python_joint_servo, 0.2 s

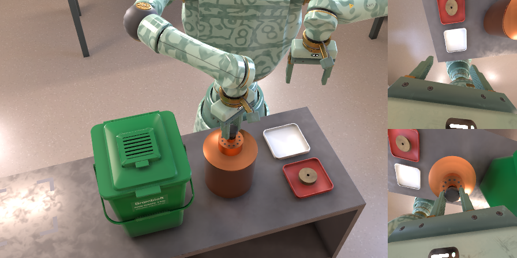R joints 113 10 -101 72 -107 105 161, 540 -28 232, 1 0 -100, 72 -69 0, 32. L joints 130 46 -105 124 145 -103 106, 379 176 272, 1 -1 -100, -1 -100 1, 88. Torso joints 317. Base. Camera 1278 -60 1131, -63 -6 -77, -6 100 -2
right.servo_j([1.971, 0.168, -1.756, 1.254, -1.862, 1.833, 2.809])
right.gripper.move(0.032)
left.servo_j([2.271, 0.806, -1.825, 2.166, 2.534, -1.796, 1.845])
left.gripper.move(0.088)
torso.move(0.317)
base.move(0.000, 0.000, 0.000)

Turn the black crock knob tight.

right.servo_j([1.965, 0.173, -1.756, 1.247, -1.850, 1.831, 2.744])
right.gripper.move(0.047)
